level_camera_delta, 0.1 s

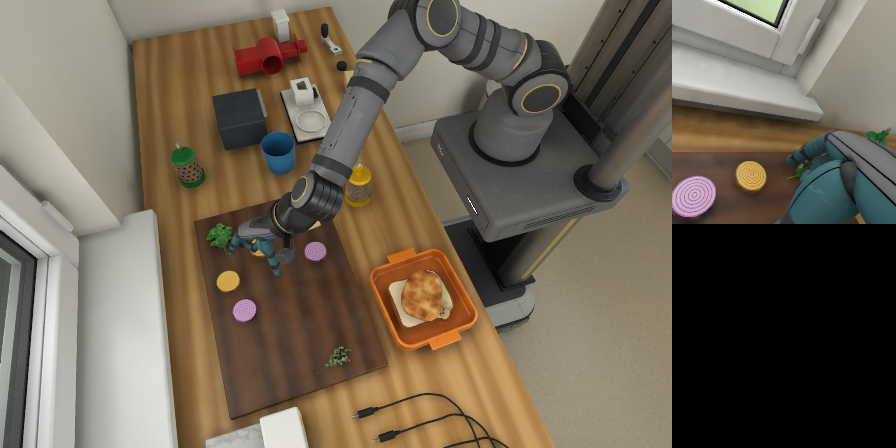R -152 701 360, -12 96 -26, -91 1 42, 60, tips 13 -10 103, 13 88 104, 5 36 63. Base. Camera 800, 0 85 53, 100 0 0

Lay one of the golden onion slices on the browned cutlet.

R472501503500501501499t500500500i500500500m500500500 B500500500
